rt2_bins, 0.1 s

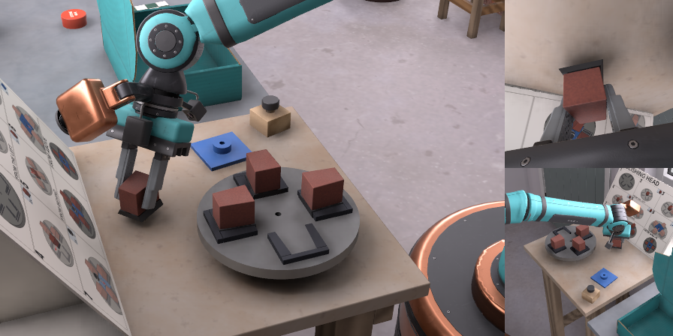R 769 -266 43, 45 22 -87, -44 90 0, 37. Camera 1159 538 725, -48 -65 -58, -81 59 1

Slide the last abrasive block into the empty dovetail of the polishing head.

0 120 135 140 129 127 140 193
